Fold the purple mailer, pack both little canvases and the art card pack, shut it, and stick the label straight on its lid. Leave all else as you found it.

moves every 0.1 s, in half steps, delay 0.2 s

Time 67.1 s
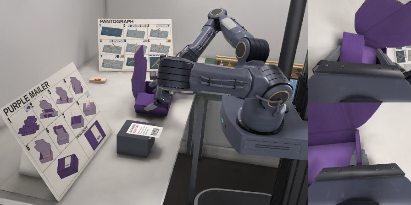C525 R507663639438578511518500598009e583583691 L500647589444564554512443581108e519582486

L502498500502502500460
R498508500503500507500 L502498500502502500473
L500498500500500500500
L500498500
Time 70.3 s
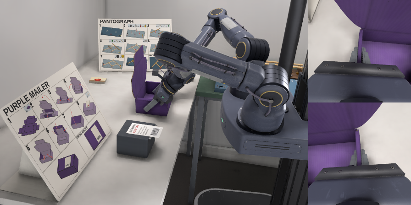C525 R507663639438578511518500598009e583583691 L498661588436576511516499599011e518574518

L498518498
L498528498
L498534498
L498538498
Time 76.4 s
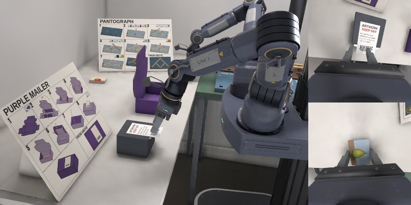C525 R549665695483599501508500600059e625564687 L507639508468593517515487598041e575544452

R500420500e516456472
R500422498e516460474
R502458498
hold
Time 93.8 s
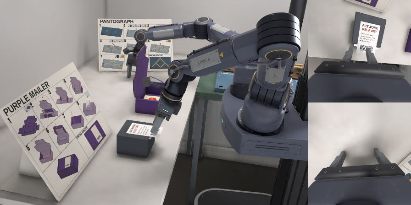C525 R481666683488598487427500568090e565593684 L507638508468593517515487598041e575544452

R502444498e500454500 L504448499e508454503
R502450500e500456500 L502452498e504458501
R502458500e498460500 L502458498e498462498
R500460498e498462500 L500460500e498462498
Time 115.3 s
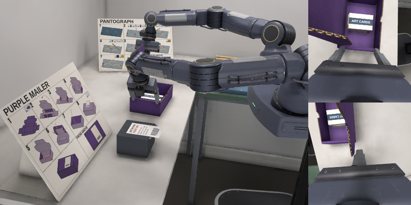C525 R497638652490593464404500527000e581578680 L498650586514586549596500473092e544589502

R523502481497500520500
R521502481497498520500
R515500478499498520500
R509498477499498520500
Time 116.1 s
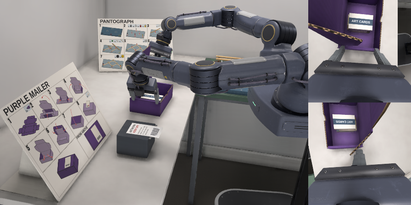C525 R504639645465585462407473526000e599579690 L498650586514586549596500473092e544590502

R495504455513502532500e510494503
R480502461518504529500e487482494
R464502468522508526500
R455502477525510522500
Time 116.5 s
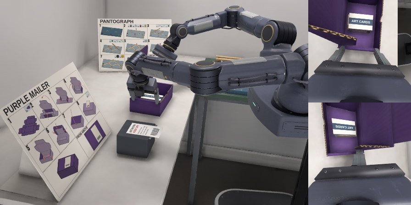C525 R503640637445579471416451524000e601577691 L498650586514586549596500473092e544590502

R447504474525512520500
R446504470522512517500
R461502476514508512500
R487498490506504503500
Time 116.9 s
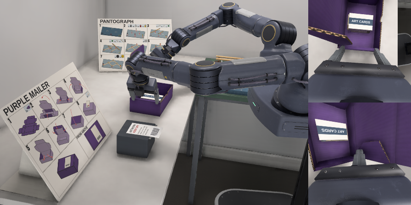C525 R494641632434574487425437521000e590577686 L497650586513586549596501473091e544590501

R527490496496500489500 L505520497
R555478494489498478500e525458512
R555458484496502473500
R541438472506508471500
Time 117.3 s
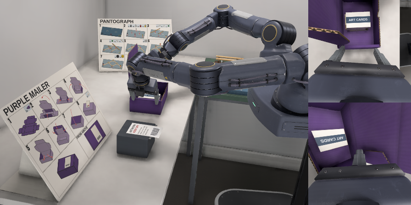C525 R495640630435576490424438521000e590573685 L497650586511586550596503473091e544590500

R519426470510510471500
R502420476510508473500e462438456
R487414480508506475500e458454453
R476412482508506475500e455462449
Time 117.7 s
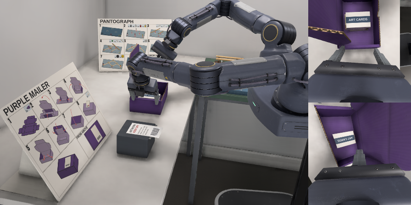C525 R502627625451587496415453524000e585558679 L497650586511586550596503473091e544590500

R470414485508506475500e452466442
R468418487508506477500e449472436
R455428493505504479500e446484431
R445446500505502479500e441498424
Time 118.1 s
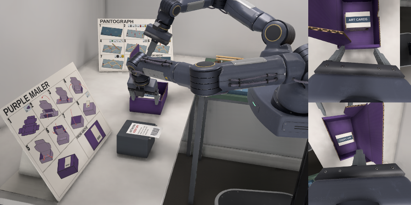C525 R496609621468595502409468525000e575551667 L497650586511586550596503473091e544590500

R461474502504502486500
R486490500
R498496502
R500498502500500500500
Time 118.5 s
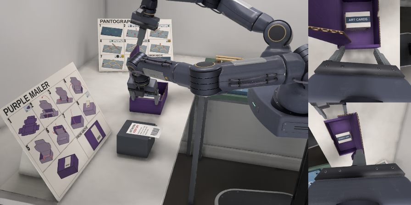C525 R487599621480598505406479526000e567551656 L497650586511586550596503473091e544590500

R500500502
hold
hold
hold
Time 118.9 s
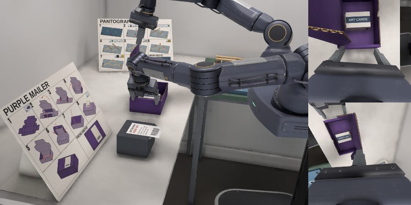C525 R487599621480598505406480526000e567551656 L497650586511586550596503473091e544590500

hold
R500500502
hold
R502500500
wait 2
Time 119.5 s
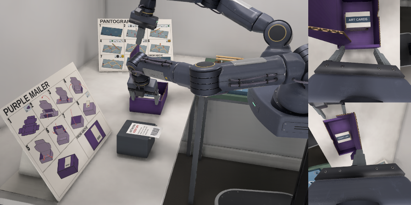C525 R487599621480598506406479526000e567551656 L497650586511586550596503473091e544590500

R490510502499488496500 L505494495
R479520505499480494500 L505474493495498493500
R483516504499484496500 L504474503497488495500
L507492507498480498500
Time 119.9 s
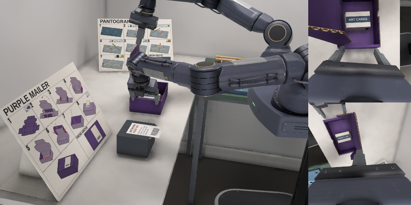C525 R485601622482598504404482521000e565553655 L497649586512586549596502473092e544588500

L507506507500484500500
R502500500 L505514505
R500508500 L503524505
R500516500 L501528504
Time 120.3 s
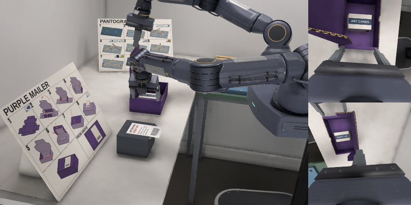C525 R484602622483598503403483517000e564553654 L498648587508586550599501483092e544587499

R502512498 L502522502498500500500
R506510499
R519512497502500502500
R533512493501500506500
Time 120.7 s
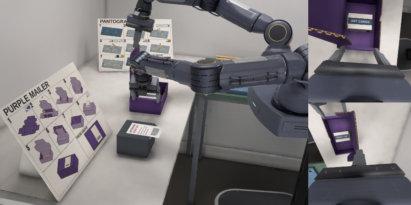C525 R484603622482598503403482517000e565554655 L498650588508586550599500483092e544588500

R546514491501500508500e530496541
R548518491501500508500
R535520493501498506500
R521520495501498506500
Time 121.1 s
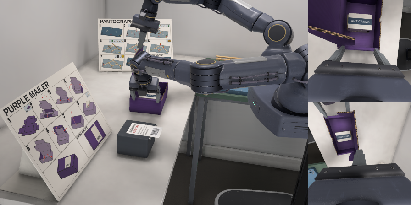C525 R493604621476597504405475517000e571551662 L498650588508586550599500483092e544589500

R509522497501500506500
R502526498501500508500
R498536500501500508500
R498546500501500506500
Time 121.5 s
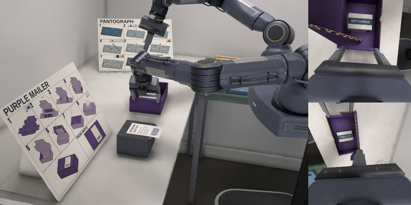C525 R495604620470595505406470516000e574550665 L498650588508586550599500483092e544589500

R500556500503500509500
R500550500502500514500
R502548498503498519500e507522519
R500546500503498519500e506522517
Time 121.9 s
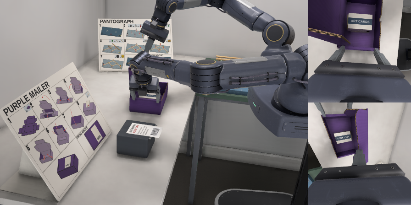C525 R495612620463593507409462516000e576552668 L498650588508586551599500483092e544589500

R494546501503500519500
R488544502503500519500
R479542503503500519500
R471536504501500518500
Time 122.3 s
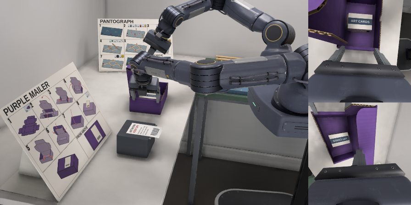C525 R494621620451586509415450514000e576556671 L498650588508586551599500483092e544588500

R465528505503500519500
R469518505504500517500
R506494499501500504500e503504505
R548466491498500490500
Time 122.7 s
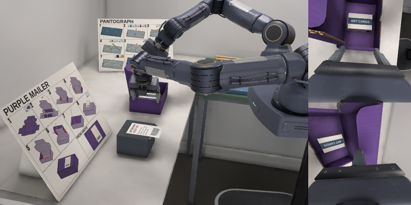C525 R488628621439579511422438513000e574560670 L498650588508586550599500483092e544588500

R556440490495500479500
R546424493496500473500e519448495
R527420496496500473500e512458490
R511428496496500475540e498472484
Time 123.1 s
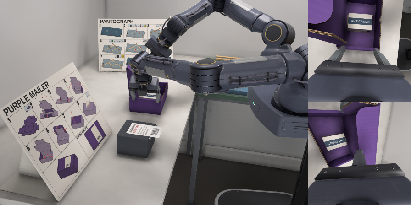C525 R496620620446584509417445514000e579552671 L498650588508586550599500483092e544588500

R489458490496500475500
R472492484496500473500
R464512482494500473500
R464514482496500475500
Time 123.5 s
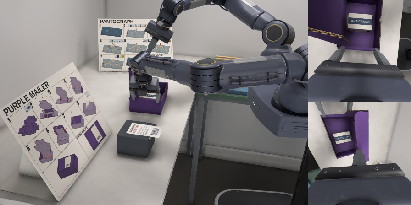C525 R496608619463593507409462516000e574550665 L498650588508586550599500483091e544588500

R464514484496500475500
R468512485495500477500
R481508491498500486500
R492504497
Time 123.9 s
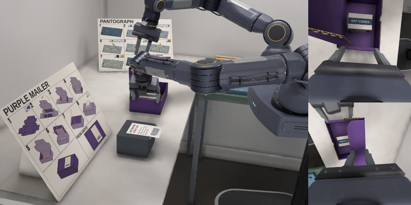C525 R488611615482598503403482517040e563556654 L498650588508586551599500483091e544588500

R500500500500500500500
hold
hold
hold
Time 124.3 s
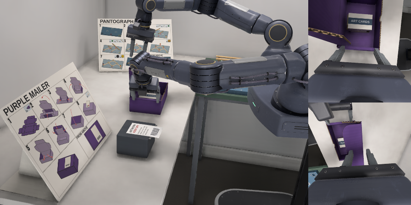C525 R486612614486599502402486516040e562557652 L498650588508586551599500483091e544588500

R500508500500498500500
R498518500
R498530500
R504534501
R529536496e509516524
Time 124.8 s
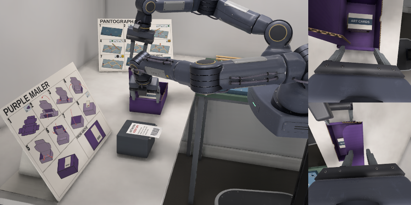C525 R486616614486599502402486516040e561558652 L498650588508586551599500483091e544588500

R554534492e522508540
R566538490499500504500e530500545
R568544490501500508500e532500545
R554540494504500517500
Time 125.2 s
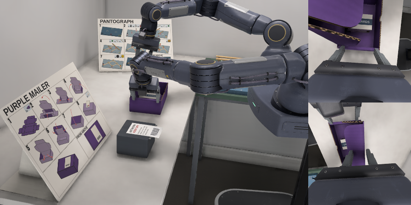C525 R497624612484599502403484516041e565560659 L498650588508586551599500483091e544588500

R535534495505500523500
R525528498504500525500
R523528497506500527500
R518526499506500527500
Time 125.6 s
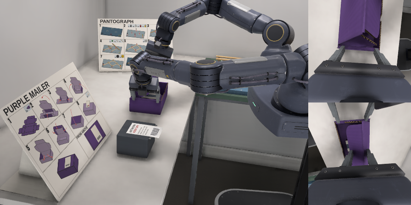C525 R504630611469595505406469515041e571558666 L498650588508586551599500483091e544588500

R516526500504500527500e510508514
R514526500504500527500e506516513
R514526500504500525500
R512526502504500525500
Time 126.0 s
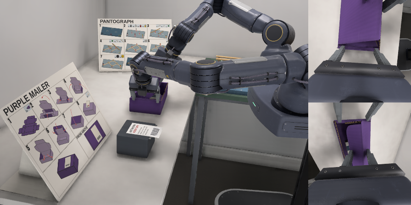C525 R508635610450586508415450514040e574558669 L498650588508586551599500483091e544589500

R510526501506500527500
R508528501506500527500
R508528501505500523500
R510524501500500500500
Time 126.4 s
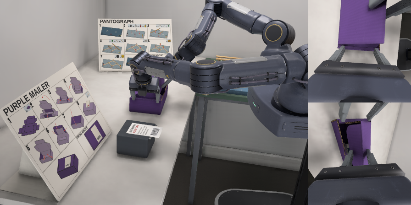C525 R511641610433573511428432511041e573564670 L498650588508586551599500483091e544588500

R512522500497500477500
R510514501496500471500e501484496
R510514500496500471500e499490496
R508514499496502471500e495494493
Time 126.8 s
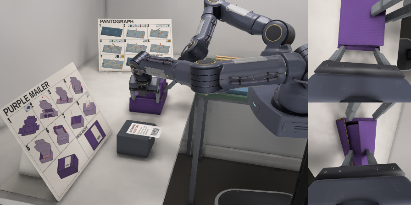C525 R513645610441580509421440512040e573565670 L498650588508586551599500483091e544588500

R508512499496502471504
R508512499494500471500
R508512499494500471506
R510514500496500473500
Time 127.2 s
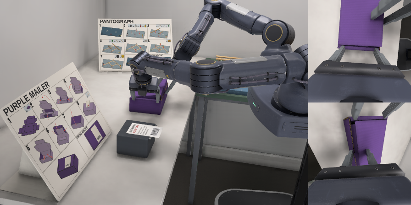C525 R515648609462592506409462515044e572563669 L498650588508586551599500483091e544588500

R508514499496500473500
R508516499496500471500
R506516499496500473500
R506514499496500483500
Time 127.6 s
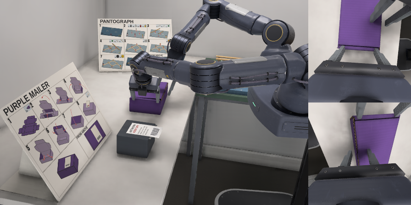C525 R516650609479598503403479515047e570565667 L498650588508586550599500483091e544588500

hold
hold
R506478499e504494503 L503496492
R506454501500502498489e509480505 L503470480496498501471
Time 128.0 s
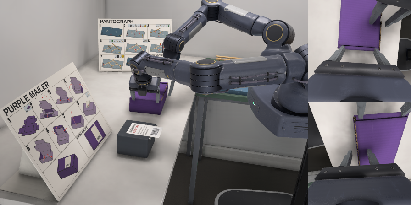C525 R516651609486599502402485516047e569566666 L498650588508586550599500483091e544588500

R496452514500516498500 L511454451494496515500
R491470523501530494500 L522456422492494529500e523444402
R484482528501538494500 L528462407491494535500
R482486528501538494500 L528466409491494535500
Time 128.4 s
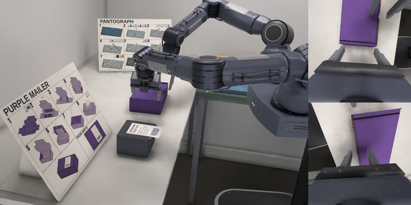C525 R515643612490599504405489530041e570562667 L501642576494589546598513486073e546580487

R481486530501540494500 L528466409491494535500e550428412
R483486530501540494500 L530468409491494535500e554434425
R483486530501538494500 L530474409489492535500e559436430
R481486530501538494500 L528482411489492535500e557446442
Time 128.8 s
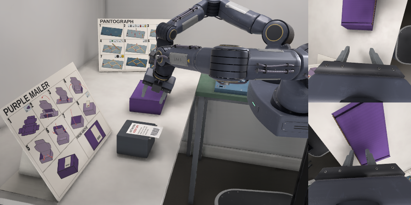C525 R511641618495600506416493553036e570561666 L506636559472587540593535489062e557564468

R481490530501538492500 L527492413489494535500e557466444
R483492530501538492500 L528500411491494535500e560488440
R483496530501538494500 L526502411491494535500e560512436
R482498528499538494500 L525500413489494535500e563528433
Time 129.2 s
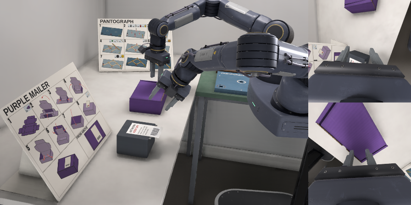C525 R507639625503600507434496575036e568561664 L511634540448579531581557490062e570556455

R481498530499536494500 L525500413489494535500e569546433
R483498530501538494500 L523502416491492535500e572558436
R483500530501538494500 L511510429491494531500e565574447
R483500530501538494500 L500522447494496525500e555594460
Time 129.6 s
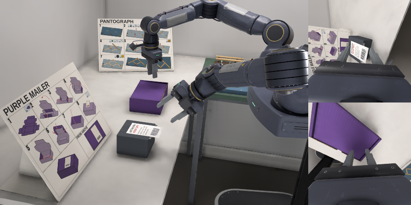C525 R503638631509599505457499590036e566563662 L517634521428566522565575488062e585564441

R481498532501538494500 L496518471496496514500e536580473
R483498532501538494500 L500508488497498506500e518550491
R483500532501538494500 L500500498e504518499
R483500530501538494500 Le500504500
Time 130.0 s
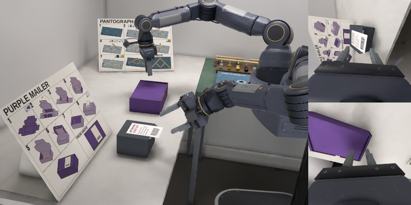C525 R499638637515599502484500599036e564566659 L517637514420558519556582487062e594579435

R484498528501538494500
R484498528501536494500
R491498517501522496500
R499498508
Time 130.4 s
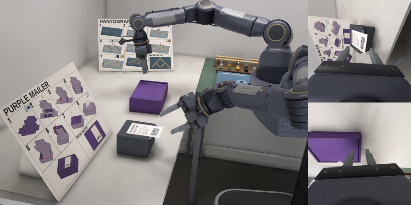C525 R495638643520598497512500599036e560569655 L517637514420557518556582487062e594580435

hold
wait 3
L502500502
hold
hold
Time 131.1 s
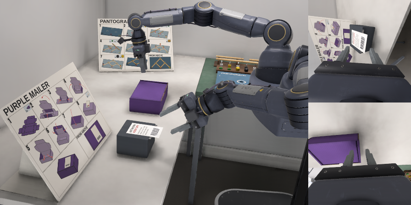C525 R495638644521598497515500599036e560570654 L517637514420557518556582487062e594580435

hold
L478520509e489550506
L457540516500498500500e480590513
L459536514e484580514
